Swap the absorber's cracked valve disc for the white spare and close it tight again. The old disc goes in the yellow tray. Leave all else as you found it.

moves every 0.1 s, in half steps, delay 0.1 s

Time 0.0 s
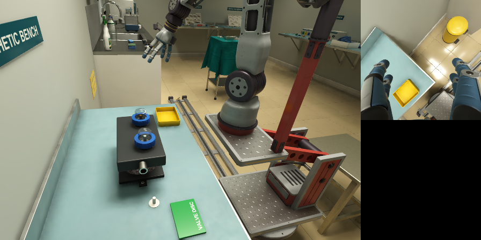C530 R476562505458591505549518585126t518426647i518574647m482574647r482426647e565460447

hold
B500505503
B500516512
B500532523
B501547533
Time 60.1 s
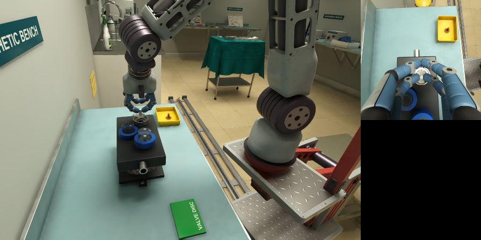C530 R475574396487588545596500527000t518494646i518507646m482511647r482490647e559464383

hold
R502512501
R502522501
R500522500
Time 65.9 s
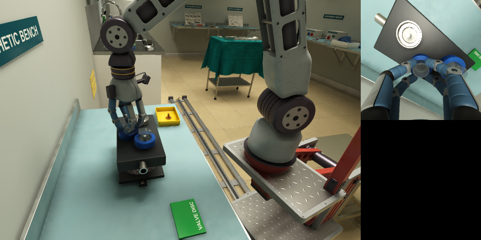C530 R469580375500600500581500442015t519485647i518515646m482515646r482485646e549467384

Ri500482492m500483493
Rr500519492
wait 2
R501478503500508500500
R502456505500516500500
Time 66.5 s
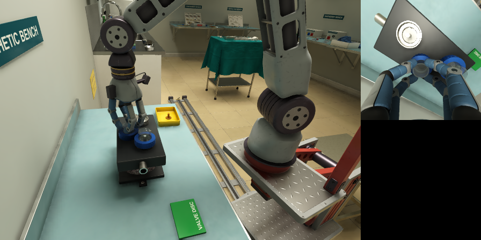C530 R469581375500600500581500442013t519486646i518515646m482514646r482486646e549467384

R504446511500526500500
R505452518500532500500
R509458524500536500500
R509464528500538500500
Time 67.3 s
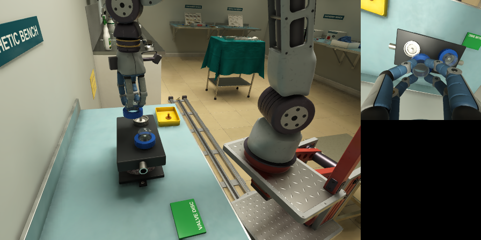C530 R472565383500600500548500413013t519486646i518515646m482514646r482486646e559464387

R515516540500536500500
R513534536500534500500
R508540521501522498500
R503538508501510498500
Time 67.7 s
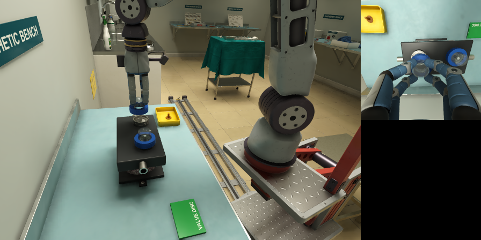C530 R475568392500600499524500403013t519486646i518515646m482514646r482486646e560463390

R500522500502502501500
hold
R500500500
hold
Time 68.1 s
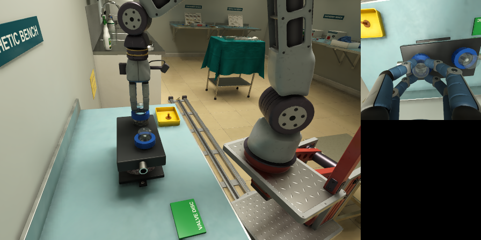C530 R476573393500600500519500402013t519486646i518515646m482514646r482486646e558464390

hold
R500506500
R500514500
R500516500
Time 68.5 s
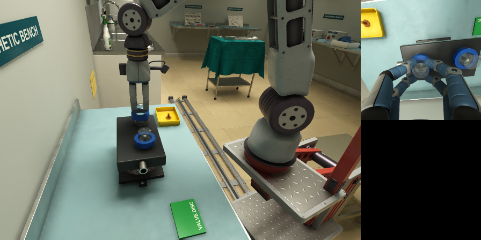C530 R475574393500600500520500402013t519486646i518515646m482514646r482486646e558464390

R500514500
R500512500
R500514500
hold
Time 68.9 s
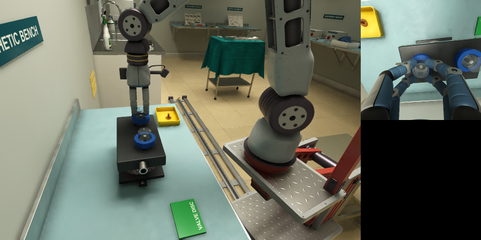C530 R475577393500600500520500402013t519486646i518515646m482514646r482486646e557465390

R500504500
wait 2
Rt499511495i501483493m501485494r501517493
R500500500500498500500t500505498i500492497m500493498r500508497
Rt500499500i500500501m500500501r500500501
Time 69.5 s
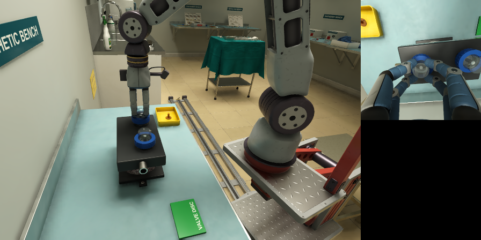C530 R475578393500600500520500402013t519486646i518515646m482514646r482485646e556465390

Ri500501500m500500499r500499500
Rm500500499
R500500500500492500500t500499500i500500499m500500499r500500499
R500500500500454500500t500498500i500501500m500501500r500499500
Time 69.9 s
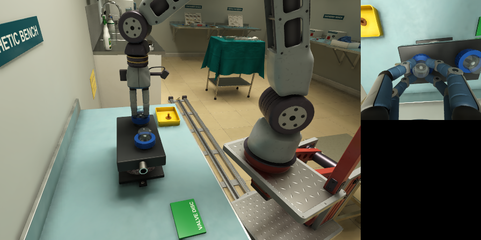C530 R475577393500600500521500402018t519484646i518517646m482516646r482483646e556465390

R500500500500414500500t500494500i500505500m500506500r500494500
R500500500500392500500t499489500i500511500m500511500r500489500
R501500498501394498500t499488500i500514500m500514500r500487500
R501504498501422498500t500489500i500512500m500512500r500488500
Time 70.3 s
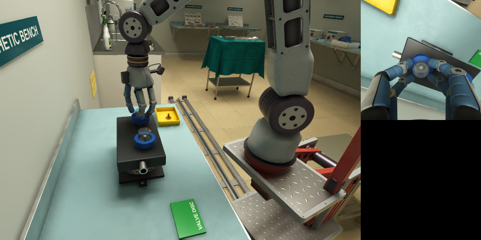C530 R475577393500600500573500431034t519475646i518524646m482524646r482476646e556465390

R500508500500452500500t500492500i500509500m500509500r500491500
R500514500500468500500
R500518500500472500500r500497500
R500520500500476500500m500502501
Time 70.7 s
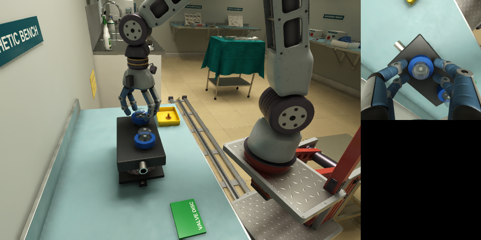C530 R475580392500600500592500461054t518465646i518535646m482534646r482466646e555465390

R500516500500478500500t500501500i500498500m500499501r500502500
R500510500500486500500t500505500i500495500m500495500r500505500
R500504500500494500500m500495500
Rt500505500i500495500m500495500r500505500
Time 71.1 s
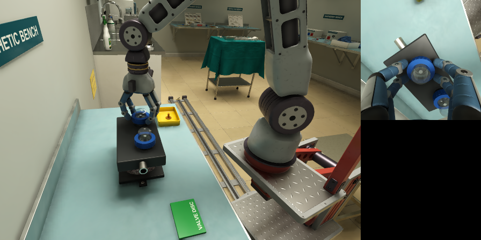C530 R476582392500600500596500473049t518468646i518533646m482533647r482468647e553466390

Rt500505500i500495500m500495500r500505500
Rt500501500i500499500m500498500r500502500
Rt500506499i500490498m500490498r500510498
R500500500500506500500t500513497i500481495m500481495r500519495
R500500500500544500500t500517495i500476492m500476492r500524492
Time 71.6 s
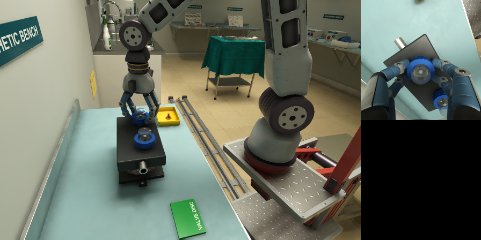C530 R476582392500600500596500473043t519470647i518530647m482530647r482470647e553466390

R500500500500584500500i500477493
R500500500499606502500
R500500500499610502500
R500500500500612500500
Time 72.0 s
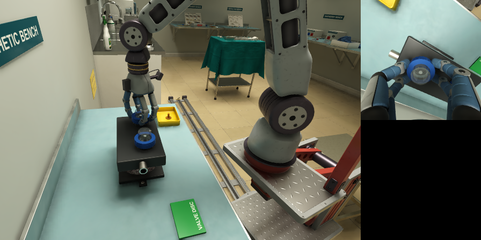C530 R476583392500600500565500424041t519472646i518529646m482529646r482471646e553466390

R500500500500612500500
R500500500500610500500
R500500500499610502500
R500500500499610502500
